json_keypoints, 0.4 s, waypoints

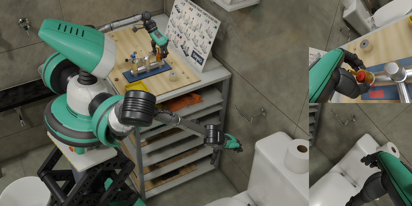R 363 -469 932, 0 0 -100, 100 0 0, 96, tips 15 -12 123, 21 106 124, 4 106 125, -13 107 122, -28 104 102. L 619 236 930, 1 0 -100, -12 99 0, 31, tips 16 -22 125, 24 -67 126, 5 -68 125, -10 -43 56, -22 -42 51. Base. Camera -407 -1041 2045, 45 59 -67, 77 -63 -4
{"right": {"points": [362.8, -469.1, 1051.9, 304.6, -468.4, 932.0, 420.6, -468.7, 931.8], "thumb": [14.9, -12.0, 123.1], "index": [21.1, 105.7, 124.2], "middle": [3.9, 106.3, 125.3], "ring": [-12.5, 106.7, 121.6], "little": [-28.2, 104.4, 102.2]}, "left": {"points": [618.5, 236.1, 1050.3, 616.0, 260.6, 930.2, 622.4, 210.5, 930.4], "thumb": [15.9, -22.1, 124.5], "index": [23.7, -67.4, 125.6], "middle": [5.5, -67.9, 125.4], "ring": [-10.1, -43.3, 55.9], "little": [-21.9, -41.8, 51.1]}, "base": [0.0, 0.0, 0.000]}

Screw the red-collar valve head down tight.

{"right": {"points": [362.0, -468.6, 1052.6, 304.0, -468.0, 932.6, 420.0, -468.3, 932.5]}, "left": {"points": [617.0, 236.3, 1050.3, 597.1, 251.5, 930.1, 638.6, 219.7, 930.6], "thumb": [16.1, -22.3, 124.5], "index": [23.7, -70.2, 125.6], "middle": [5.5, -69.7, 125.5], "ring": [-10.1, -42.3, 57.9], "little": [-21.9, -40.8, 52.1]}}
